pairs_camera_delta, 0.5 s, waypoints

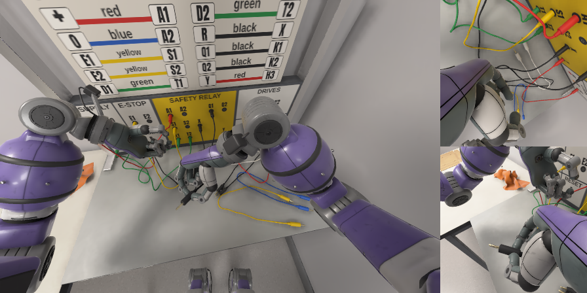R -65 115 322, -22 96 20, -82 -29 50, 0, tips 18 36 106, 19 57 107, 7 45 62, -10 43 56. L -131 -21 398, 99 -6 13, 7 -57 -82, 11, tips 17 -28 107, 17 -66 108, 7 -43 74, -10 -40 66. Base. Head 0 52. Camera 1363, 0 -62 -79

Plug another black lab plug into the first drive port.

R: position x=+71 y=-74 z=+11 rotation rx=-8.6 ry=+25.2 rz=+20.5 grip=-1 thumb thumb_x=+2 thumb_y=+17 thumb_z=-10 index index_x=+3 index_y=-16 index_z=-11 middle middle_x=+0 middle_y=+0 middle_z=+0 ring ring_x=+0 ring_y=+0 ring_z=+0 | L: position x=+0 y=+0 z=+0 rotation rx=+0.0 ry=-0.1 rz=+0.0 grip=+1 thumb thumb_x=+0 thumb_y=+0 thumb_z=+0 index index_x=+0 index_y=-1 index_z=+0 middle middle_x=+0 middle_y=+0 middle_z=-1 ring ring_x=+0 ring_y=+0 ring_z=+0
